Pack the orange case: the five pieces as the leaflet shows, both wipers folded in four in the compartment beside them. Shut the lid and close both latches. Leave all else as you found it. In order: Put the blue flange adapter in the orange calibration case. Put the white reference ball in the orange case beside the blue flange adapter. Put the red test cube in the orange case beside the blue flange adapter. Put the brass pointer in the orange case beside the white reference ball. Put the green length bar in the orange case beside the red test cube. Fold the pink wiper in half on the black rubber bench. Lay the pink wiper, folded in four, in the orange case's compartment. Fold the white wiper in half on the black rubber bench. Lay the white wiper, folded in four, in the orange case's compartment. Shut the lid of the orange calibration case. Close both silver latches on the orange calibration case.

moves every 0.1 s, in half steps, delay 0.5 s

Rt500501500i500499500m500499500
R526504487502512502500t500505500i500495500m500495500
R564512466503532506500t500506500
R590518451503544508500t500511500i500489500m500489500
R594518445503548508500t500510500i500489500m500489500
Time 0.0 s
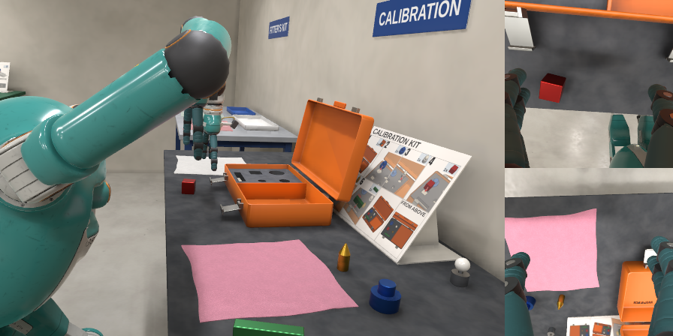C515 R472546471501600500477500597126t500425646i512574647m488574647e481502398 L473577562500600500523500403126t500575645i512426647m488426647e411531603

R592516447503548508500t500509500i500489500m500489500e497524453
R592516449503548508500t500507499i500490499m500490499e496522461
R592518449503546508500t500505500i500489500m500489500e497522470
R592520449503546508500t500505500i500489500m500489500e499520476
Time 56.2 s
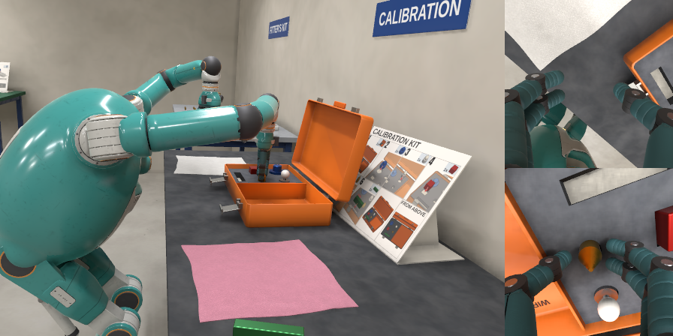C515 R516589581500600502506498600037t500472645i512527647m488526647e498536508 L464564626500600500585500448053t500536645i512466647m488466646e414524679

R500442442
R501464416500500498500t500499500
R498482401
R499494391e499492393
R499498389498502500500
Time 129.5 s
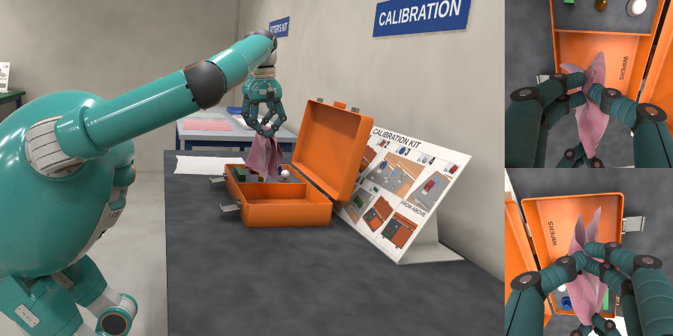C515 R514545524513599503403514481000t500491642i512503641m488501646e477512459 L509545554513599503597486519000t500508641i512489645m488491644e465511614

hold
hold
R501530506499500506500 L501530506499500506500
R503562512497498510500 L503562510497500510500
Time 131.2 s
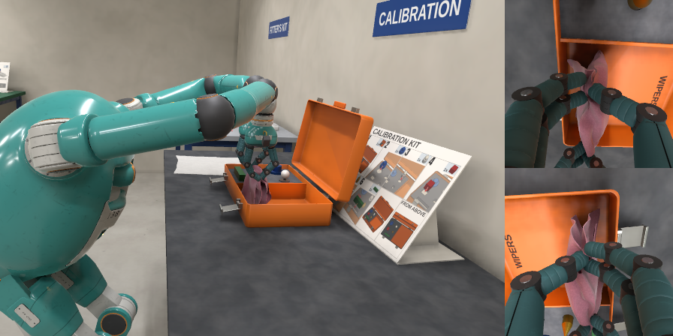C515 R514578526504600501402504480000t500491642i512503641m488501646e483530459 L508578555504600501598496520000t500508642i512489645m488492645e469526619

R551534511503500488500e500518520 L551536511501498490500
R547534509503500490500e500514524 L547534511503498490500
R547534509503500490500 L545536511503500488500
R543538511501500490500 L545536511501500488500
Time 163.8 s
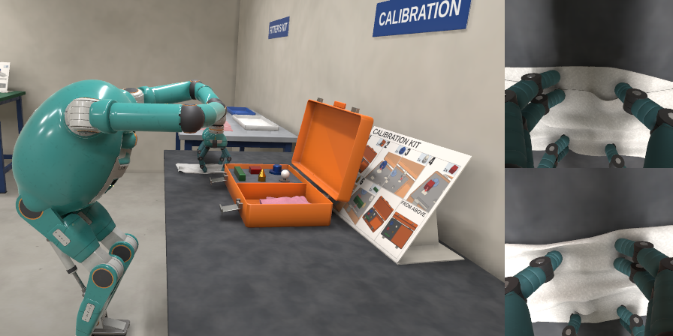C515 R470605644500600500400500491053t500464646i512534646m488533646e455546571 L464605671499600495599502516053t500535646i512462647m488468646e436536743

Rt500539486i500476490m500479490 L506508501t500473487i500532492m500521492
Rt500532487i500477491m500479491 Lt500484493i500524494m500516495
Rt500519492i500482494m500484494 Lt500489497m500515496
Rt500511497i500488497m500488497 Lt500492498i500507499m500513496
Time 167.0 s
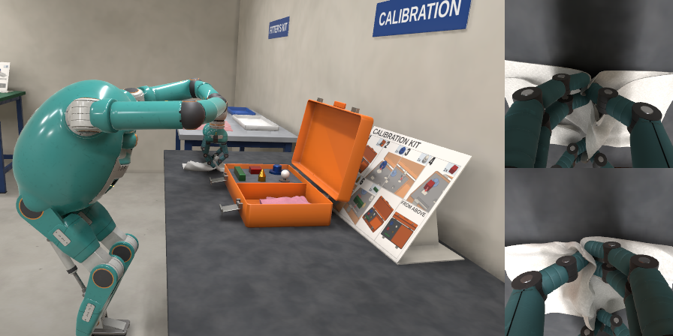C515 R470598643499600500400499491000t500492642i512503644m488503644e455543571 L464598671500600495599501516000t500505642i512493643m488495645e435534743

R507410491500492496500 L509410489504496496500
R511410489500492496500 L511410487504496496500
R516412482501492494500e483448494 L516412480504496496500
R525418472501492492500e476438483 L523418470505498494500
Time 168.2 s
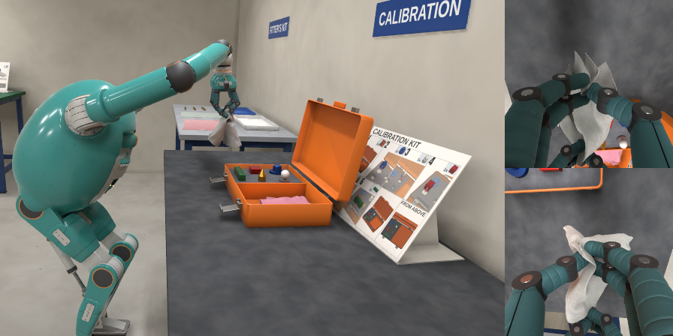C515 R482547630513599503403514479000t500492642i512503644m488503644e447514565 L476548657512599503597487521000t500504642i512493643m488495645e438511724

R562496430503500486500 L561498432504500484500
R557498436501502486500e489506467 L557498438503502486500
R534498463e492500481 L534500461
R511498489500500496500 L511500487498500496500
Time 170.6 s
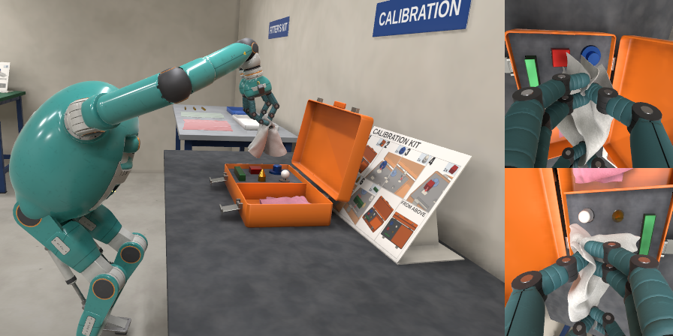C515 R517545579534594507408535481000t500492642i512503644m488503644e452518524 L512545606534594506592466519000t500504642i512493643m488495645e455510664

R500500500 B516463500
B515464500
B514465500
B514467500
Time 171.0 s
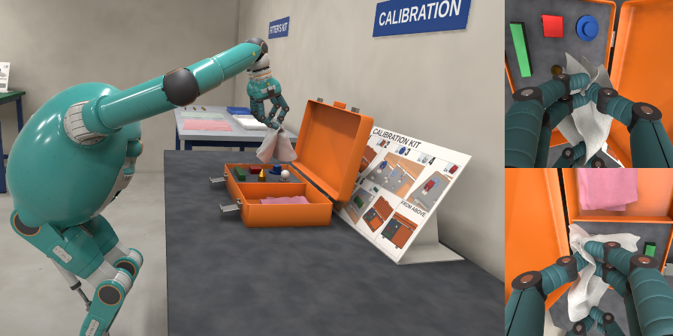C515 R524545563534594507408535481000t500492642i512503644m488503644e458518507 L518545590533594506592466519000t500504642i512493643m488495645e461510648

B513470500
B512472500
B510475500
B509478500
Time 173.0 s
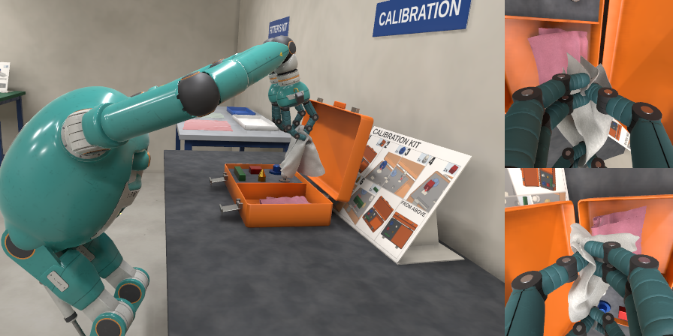C515 R539545527534594507408535481000t500492642i512503644m488503644e473518471 L533545554533594506592466519000t500504642i512493643m488495645e476510612

hold
hold
hold
hold
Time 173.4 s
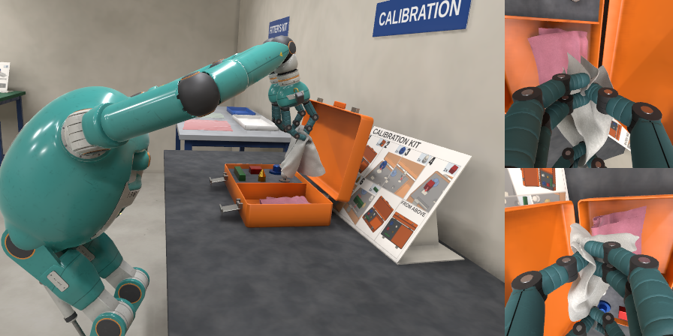C515 R539545527534594507408535481000t500492642i512503644m488503644e473518471 L533546554533594506592466519000t500504642i512493643m488495645e476510612

hold
hold
hold
hold
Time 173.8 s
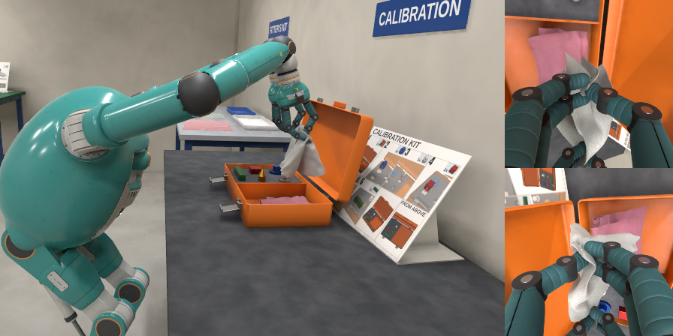C515 R539545527534594507408535481000t500492642i512503644m488503644e473518471 L533545554533594506592466519000t500504642i512493643m488495645e476510612

hold
R514522505 L514516505
R529544511 L529534509
R535556512 L535542512
R533552511 L533540511
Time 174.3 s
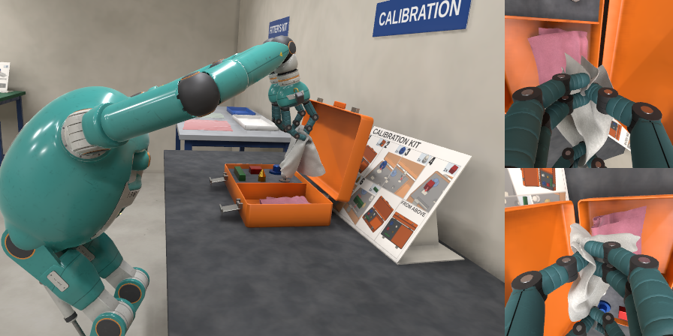C515 R539545527534594507408534481000t500492642i512503644m488503644e473518471 L533545554533594506592466519000t500504642i512493643m488495645e476510612

R529550511500500500500 L529538509
R525552511 L525538507
R521550506 L522536504
R517552506500500500500 L520538504
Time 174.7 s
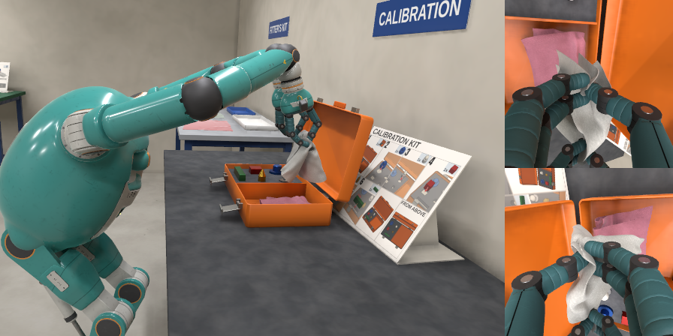C515 R544553529534594507408534481000t500492642i512503644m488503644e476522473 L538551555533594507592466519000t500504642i512493643m488495645e478514612

R516550506e507516507 L516538502500500500500
R516550506500500502500 L514538501500500502500
R514548505 L514536503
R512546503 L514534503
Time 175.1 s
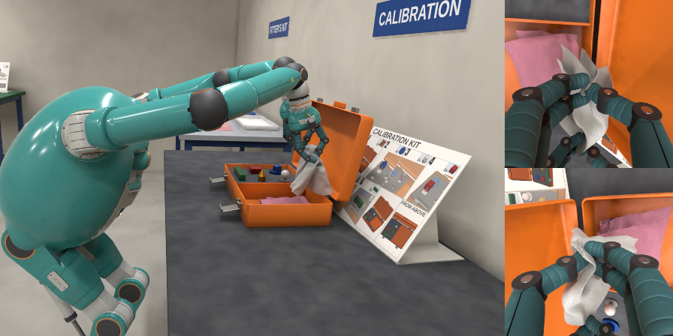C515 R549564531533594507408534481000t500492642i512503644m488503644e479528476 L544560557533594506592466519000t500504642i512493643m488495645e480519612

R508526501 L510520501
hold
R500500500
L498500500
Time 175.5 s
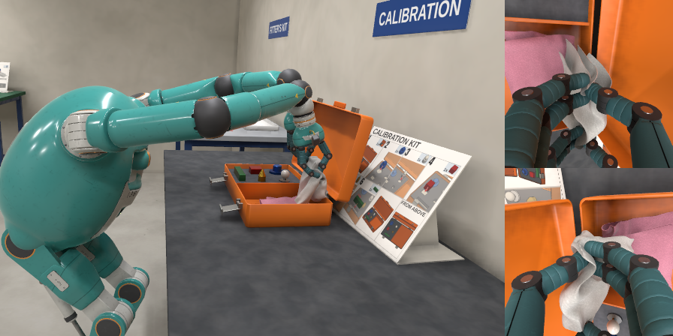C515 R553575532532594507407533481000t500492642i512503644m488503644e480532478 L547568557532594506593467519000t500504642i512493643m488495645e481523611

hold
hold
R476500496499500506500 L478500496499500506500
R455498491497500512500 L455500491499500512500
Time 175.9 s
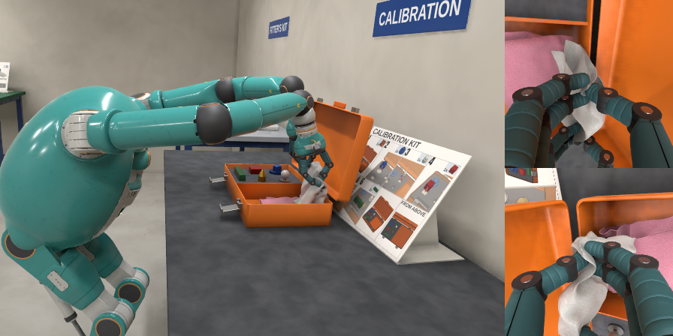C515 R554579532532594507407533481000t500492642i512503644m488503644e481534478 L549570557532594506593467519000t500504642i512493643m488495645e482525611

R447498488497500512500 L447500490497500512500
R445500488497500512500 L445504490497500512500
R445506488497500514500 L445512490499500514500
R445510488498500516500e490494477 L445518490498500516500e503502506
R447514488498500516500 L447522488497500514500e503508514
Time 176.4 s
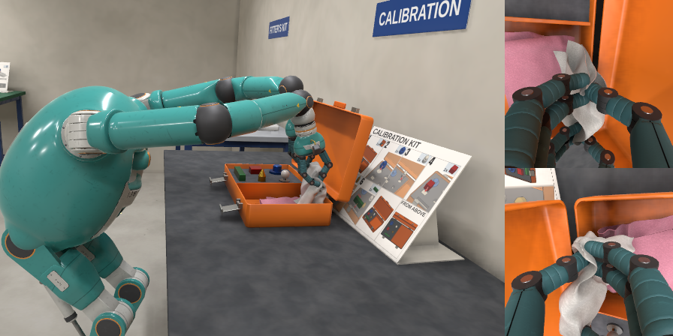C515 R550579531529595506407530481000t500492642i512503644m488503644e480534476 L545571557530595506593470519000t500504642i512493643m488495645e482524612

R449518489497500514500 L449526489497500514500e503512514
R453524489497500514500 L453534491497500514500
R459526490499500512500 L458538494497500512500
R465530492499500510500 L465542492497500510500
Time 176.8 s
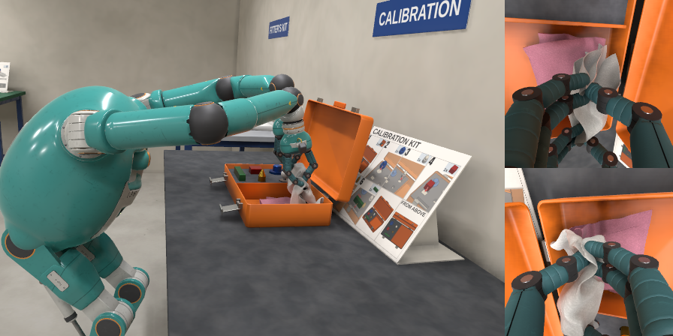C515 R540579529522597504405522481000t500492642i512503644m488503644e478534472 L534572555522597505596478519000t500504642i512493643m488495645e482524616

R467534493497500510500 L467544493499500508500
R471534493497500510500 L470546495499500508500
R473534493499500508500 L472548495499500510500
R473534493499500508500 L472546495497500508500
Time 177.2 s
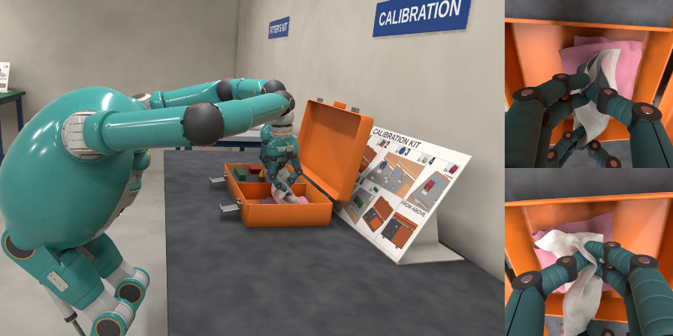C515 R527584526511599502403511480000t500492642i512503644m488502644e476535466 L522580553511599502597489520000t500504642i512493643m488495645e483527619

R474532495499500508500 L475542493497500506500
R484520498 L484526496500500504500
hold
L500500500
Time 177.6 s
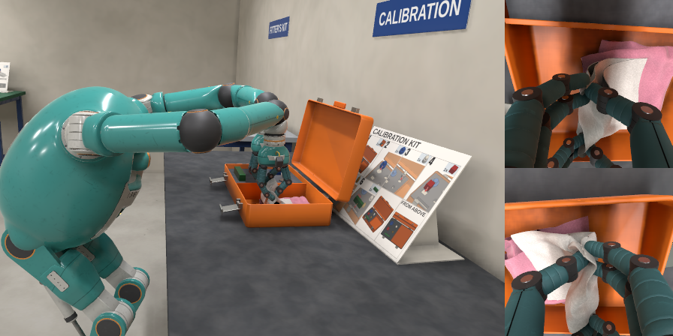C515 R521590525505600501402505480000t500492642i512503644m488502644e475537464 L515588551505600501598495520000t500504642i512493643m488495645e484531621

hold
Ri500481490m500480489 Lt500477485
Rt500515491i500489494m500488493 Lt500485491i500509496m500513493
Rt500500499i500504500m500505500 Lt500502500i500497501m500498499
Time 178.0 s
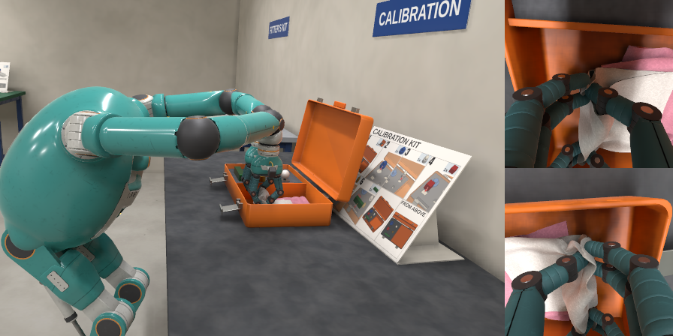C515 R515597524500600500402500480000t500492642i512503644m488502644e475540462 L510597551500600500598500520000t500504642i512493643m488495645e484536621

Rt500489503i500515502m500516502 Lt500515503i500488503m500487501
Rt500486504i500517503m500518503 Lt500518504i500487504m500485502
Rt500486504i500516502m500516502 Lt500517503i500488503m500486502
Rt500494501i500507501m500507501 Lt500507501i500495501m500493501
Ri500502500m500502500 Lt500501500m500498500
R500494498t500497500i500502500m500502500 L500496500t500502500i500497500m500497500
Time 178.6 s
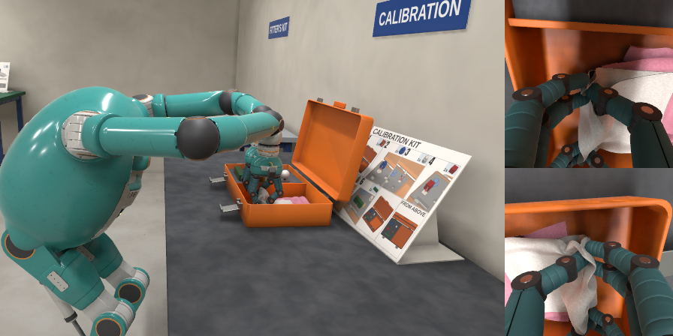C515 R515597524500600500402500480000t500491642i512507644m488507644e475540462 L510597551500600500598500520000t500507642i512490644m488492644e485536621

R500470496t500497500e498478500 L500472502t500502500
R502444496t500497500i500503500m500503500 L502444504t500503500i500497500m500497500
R506428499 L506428505
R512426501 L510424505
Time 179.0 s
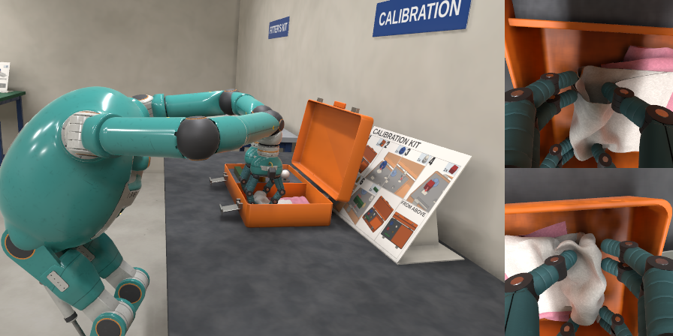C515 R515597524500600500402500480025t500478645i512521646m488521647e475540462 L510597551500600500598500520026t500522645i512480647m488479646e485536621

R514426501 L514426505
R514432501 L514432505
R510458503 L508458503
hold
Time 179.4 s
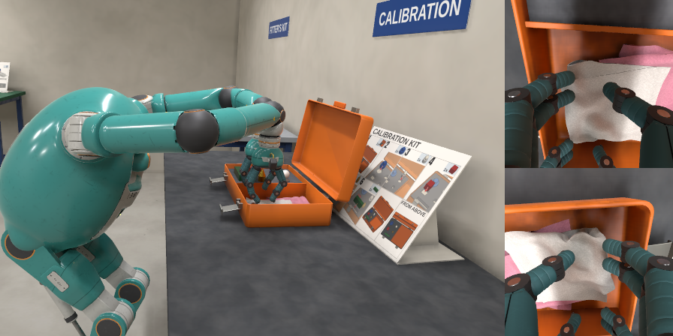C515 R516586523500600500402500480031t500475645i512523646m488523647e474535462 L510587551500600500598500520031t500525645i512477647m488477646e484531621

R500500500
hold
R500506500 L500506498
R500534502e502508498 L500534498
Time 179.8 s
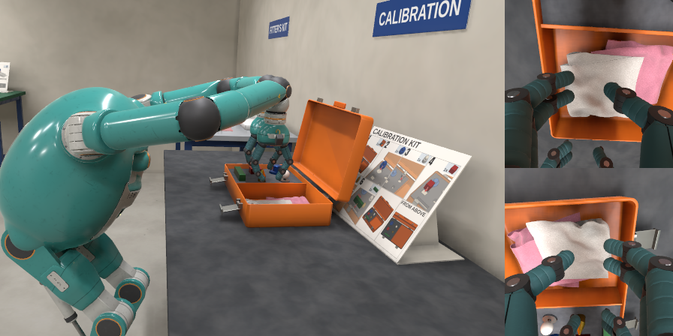C515 R519573524500600501402500480031t500475645i512524646m488524647e474530465 L513573552501600500598499520031t500525645i512477647m488476646e482526620

R497566506e503520494 L500564500
R497578508 L500578502
R497578506 L498578502
R497568506 L500568500
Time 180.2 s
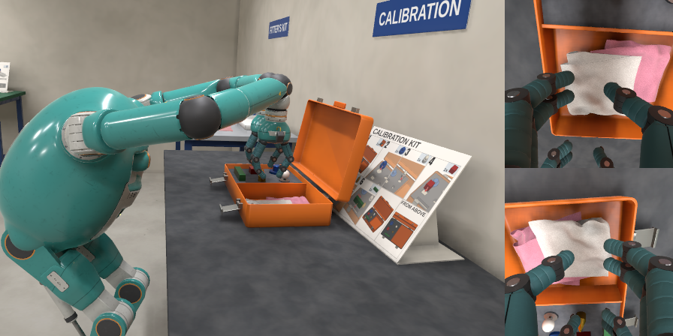C515 R519573524500600500402500480031t500475645i512524646m488524647e475530466 L513573552500600500598499520031t500525645i512477647m488476646e482525620

R498560504 L498560500
R498550502 L500550500
R500542502 L500542502
R500526502 L500526500
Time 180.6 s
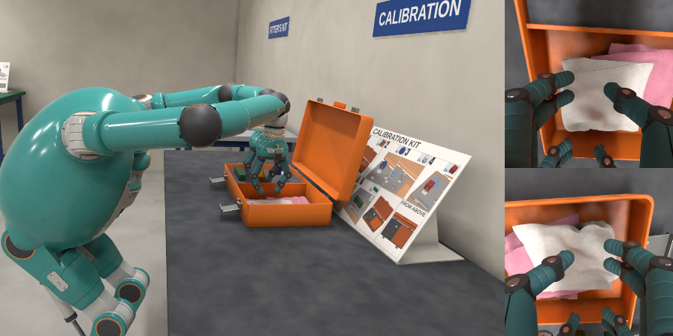C515 R518586525500600500402500480032t500475645i512524646m488524647e475534465 L513587552500600500598500520031t500525645i512477647m488476646e483530621

R500504500 L498504500
R500472500 L498472500
R500446500e498466504 L500446500
R500430498 L502430500
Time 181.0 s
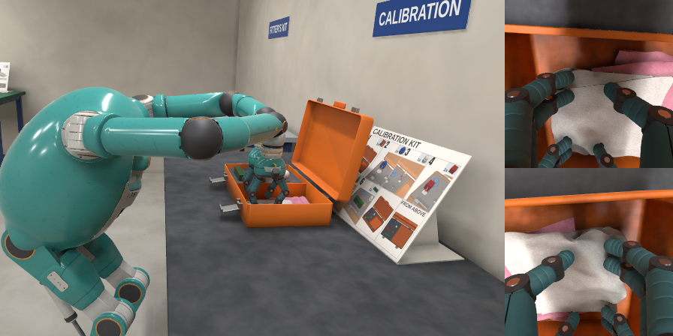C515 R518600526500600500402500480032t500475645i512524646m488524647e476542464 L513600552500600500598500520031t500525645i512477647m488476646e485538622

R500422498 L500422502
R500418496 L500416502
R502416498 L500416504
R500446498 L500448502
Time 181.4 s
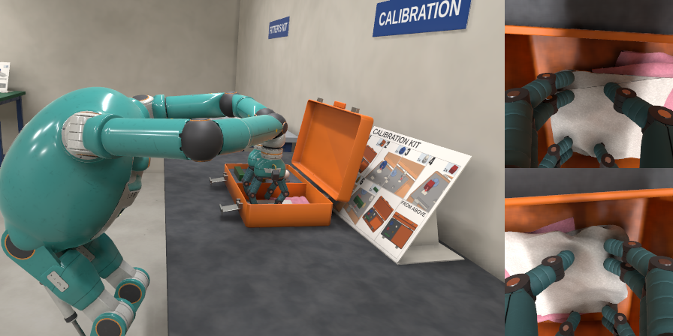C515 R518595526500600500402500480031t500475645i512524646m488524647e476539465 L513595552500600500598500520031t500525645i512477647m488476646e484536622

L500484500
hold
hold
R495494475506500501500t500495500i500504500m500504500 L521466512501500488500t500504500i500495500m500495500
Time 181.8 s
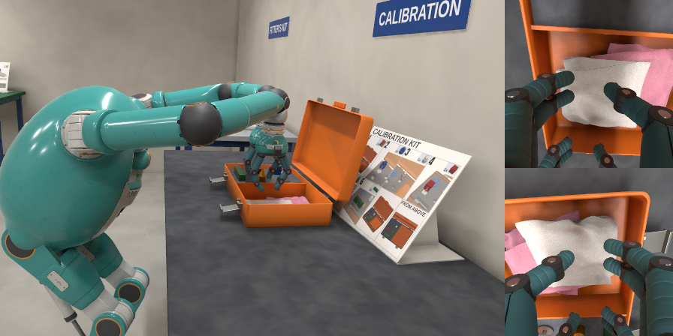C515 R518580525500600500402500480031t500475645i512524646m488524647e475533465 L513580552500600500598500520031t500525645i512477647m488476646e483529622

R489488451512500503500 L544434525504500476500
R486484438514500503500t500488500i500512500m500512500e462496440 L553418530507500471500t500512500i500488500m500488500
R487484436514500503500t500497500i500504500m500504500 L557418530507500469500t500503500i500496500m500497500e479450504
R488484438516500504500t500491500i500510500m500510500 L557416532507500469500t500510500i500490500m500490500
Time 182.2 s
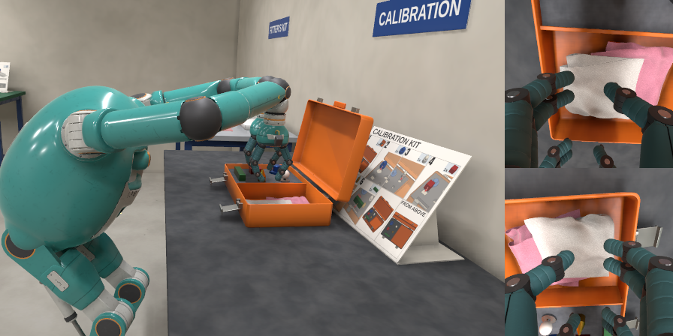C515 R518575525500600500402500480031t500475645i512524646m488524647e475530466 L513575552500600500598500520031t500525645i512477647m488476646e482526621

R486484438516500504500t500491500i500509500m500509500 L557416532507500469500t500509500i500491500m500491500
R487486434516500504500m500509500 L559418532507500467500
R487486434514500503500 L557418530507500467500
R487486436514500503500 L557416530507500469500
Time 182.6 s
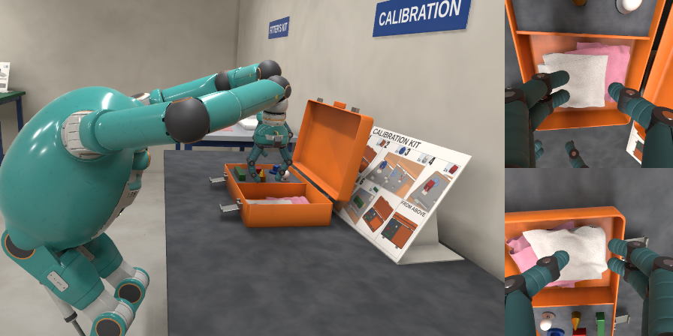C515 R515572513498599510402500480048t500467645i512532647m488532647e468530454 L524559558521598504596479519048t500533646i512468647m488468646e479516622

R487486436516500504500 L557418532507500469500
R489486434516500504500e453496465 L559418532506500466500
R488486440514500501500 L553426528505500468500
R492490465508500501500 L532454517504500480500
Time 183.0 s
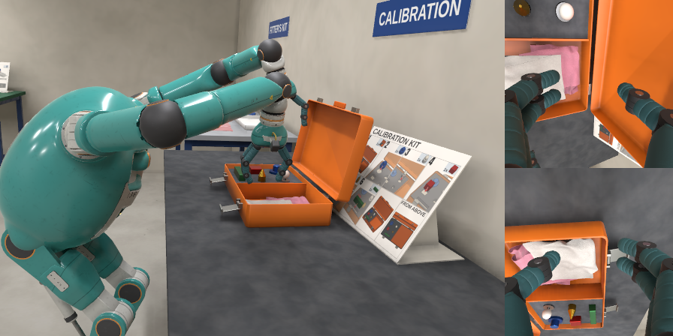C515 R513569501496598520402500480063t500459645i512539647m488539647e461531445 L536543565541591508589458518063t500541646i512460647m488460646e476510623

L512486505
R502500500
hold
L504502500
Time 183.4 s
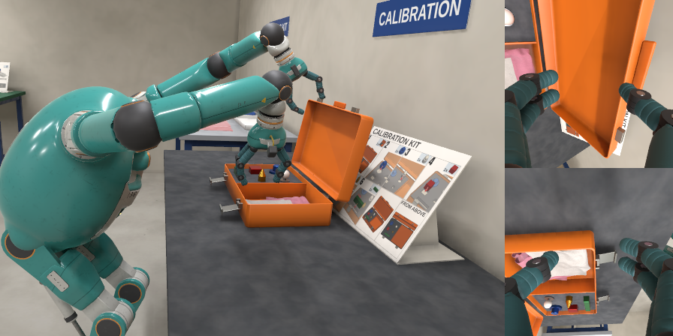C515 R510566487494595532402500480066t500458645i512540647m488541647e451531437 L549524571562578512576437515065t500542646i512459647m488459646e473504622

L527508507
L555516514
L567520517500498500500
L565522515
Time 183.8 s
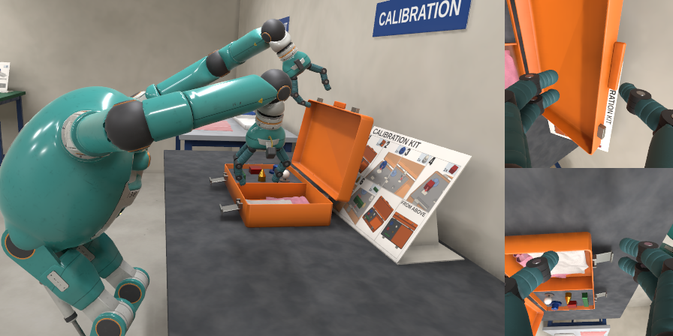C515 R509565485493594534402500480066t500458645i512540647m488541647e448531435 L552520573566574513573433514065t500542646i512459647m488459646e472503622

L551528511
L535538508
L514544503
L494544499
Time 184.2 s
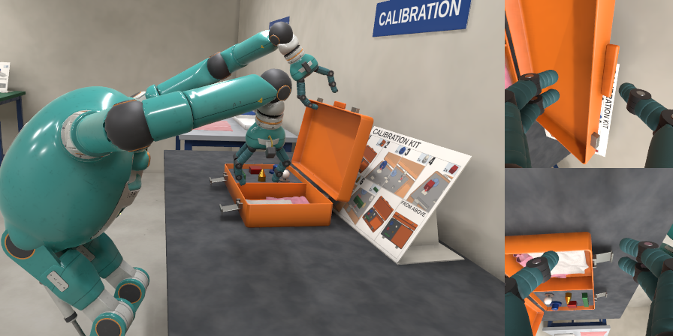C515 R509565485493594533402500480066t500458645i512540647m488541647e448531435 L562522575565574513573433515065t500542646i512459647m488459646e474506617

L465524492
L439502488
L421490482t500497500
L415490481t500495500
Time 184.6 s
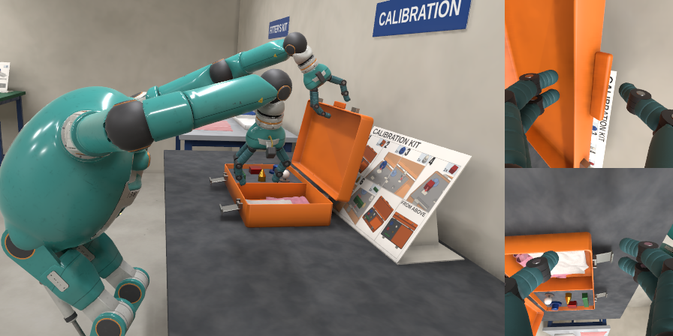C515 R509565485493594533402500480066t500458645i512540647m488541647e448531435 L570530577566574513573433515065t500542646i512459647m488459646e477511614

L415494481t500494500
L416498479t500493500e481474524
L416502479
L415506481t500494500
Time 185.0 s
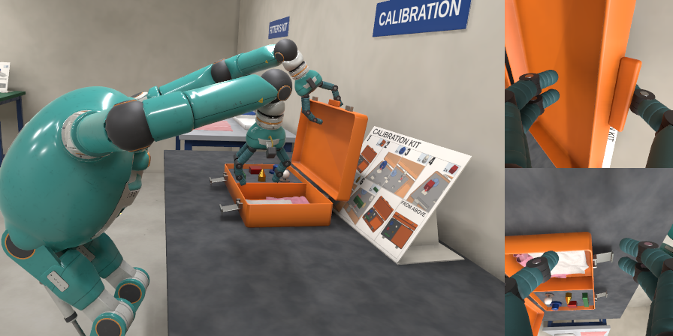C515 R509565485493594534402500480066t500458645i512540647m488541647e448531435 L558532574566574513572432515070t500547645i512459647m488459646e475509624

L417514481
L421518482
L421524482
L425528482t500501500
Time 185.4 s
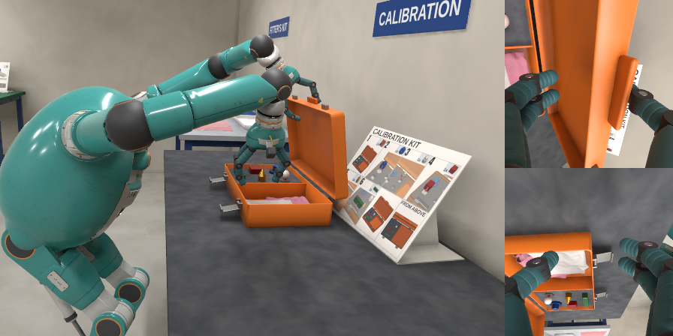C515 R509565485493594534402500480066t500458645i512540647m488541647e448531435 L540531571566574513572433515066t500543645i512459647m488459646e471504630

L429536483t500503500e494492497
L435544485
L447550488
L455556489500500504500
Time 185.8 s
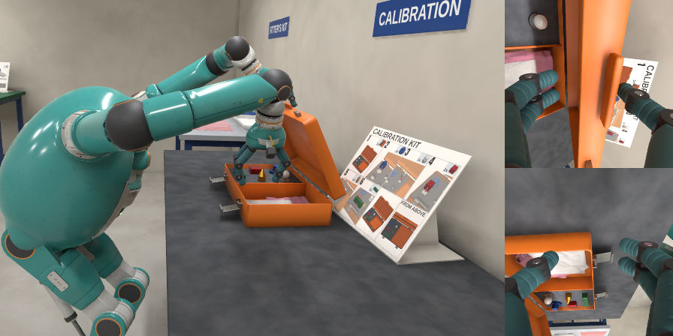C515 R509565485493594534402500480066t500458645i512540647m488541647e448531435 L522536567566574513573433515062t500539645i512459647m488459646e470502633

L463562490499500508500
L469564491497500510500
L473568493497500510500m500502500
L477568494499500510500i500502500
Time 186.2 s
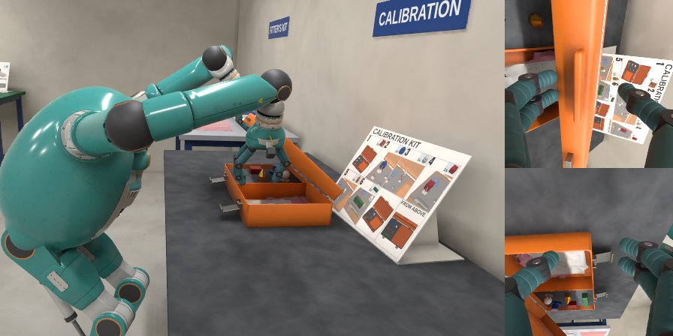C515 R509565485493594534402500480066t500458645i512540647m488541647e448531435 L508545564566574514573433515066t500541645i512458647m488458646e469501632

L481570494499500512500e517526494
L484570496497500512500m500503500e516528498
L490564499497500512500i500503499e516532500
L492560499497500512500e514530499
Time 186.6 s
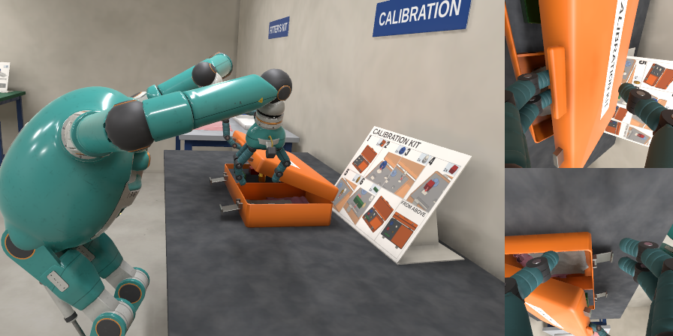C515 R509565485493594533402500480066t500458645i512540647m488541647e448531435 L501558563562578513576437516067t500542645i512458647m488458647e472505630

L484544496497500508500m500503500
L474524495497502506500
L468492503493502509500i500501500
L469462513487504513500i500499501m500499500
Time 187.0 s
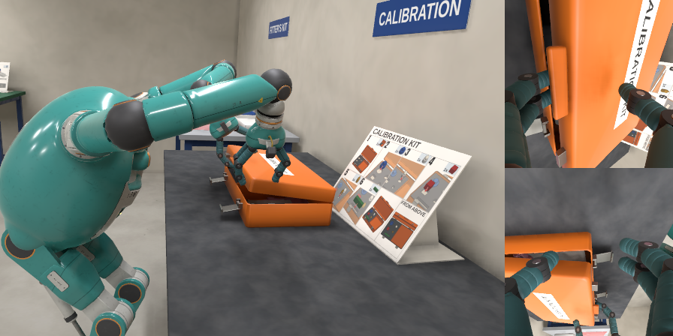C515 R509565485493594534402500480066t500458645i512540647m488541647e448531435 L497573562555582511581443517066t500542645i512458647m488458647e476511628

R498500502 L485438531478508516500
R495500506502502502500 L501430550472512521500
R490502517506504505500 L510442573467514527500
R481504528511506507500 L514462594465516529500
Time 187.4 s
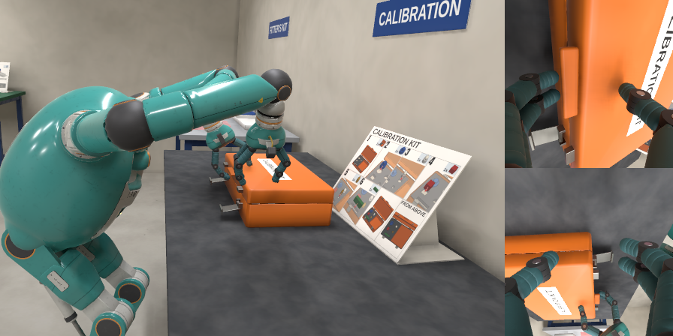C515 R509565484493594534402500480066t500458645i512540647m488541647e448531435 L491580562549587508585450518064t500542645i512460646m488461647e478515629

R472506537515508510500 L517486608465520529500e406548647
R468506541517510512500 L516504614467522529500e399546624
R467506543519510512500 L514510616469522527500
R467506543519508510500 L516512616469524527500
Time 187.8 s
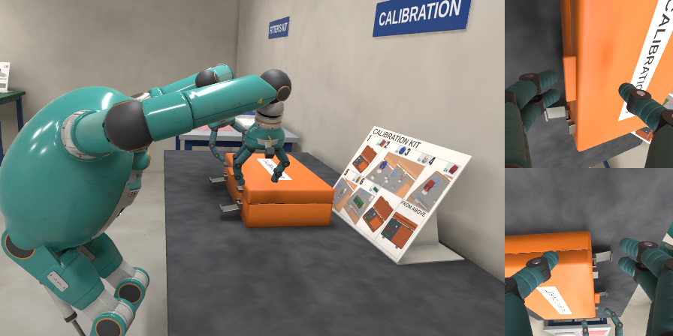C515 R508565485493594535402499481066t500458645i512540647m488541647e448531435 L490568569537592490592465519065t500542645i512459647m488460647e473514646

R467508543519508510500 L514514616469526527500
R470506541519508508500 L513510604471526523500
R481504526512506505500 L508506563480518514500
L502502520
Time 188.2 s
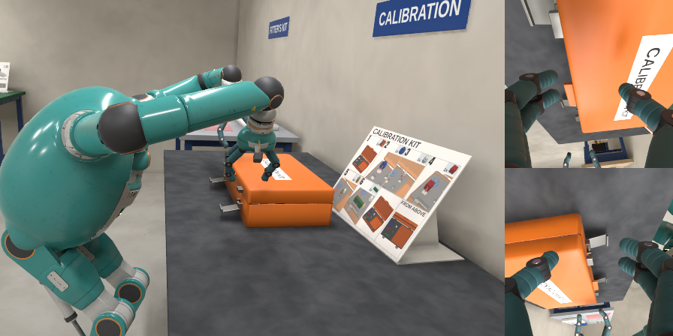C515 R501567495488587547401493488066t500458645i512540647m488541647e445532432 L493566594509591459599494509065t500542645i512459647m488460647e449526682

hold
hold
hold
hold
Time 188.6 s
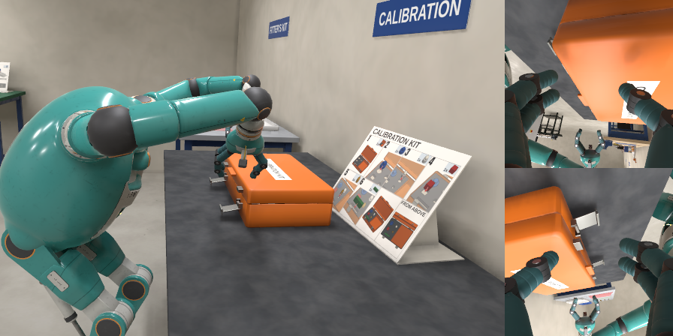C515 R495568504487580558401489492066t500458645i512540647m488541647e441533430 L495568615487580441599511492065t500542645i512459647m488460647e440532688

B498498502
B491493509
L498500498 B482485519
B474477527
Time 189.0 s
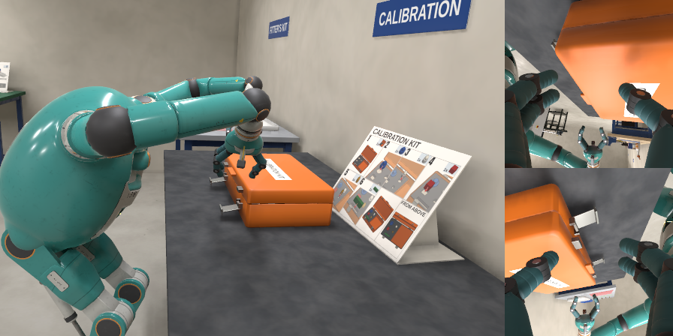C515 R495568504486580558401489493066t500458645i512540647m488541647e441533430 L495568615486580441599511492065t500542645i512459647m488460647e440532688

B468471533
B464468537
R498500498 B464468538
B467470535
B472474530
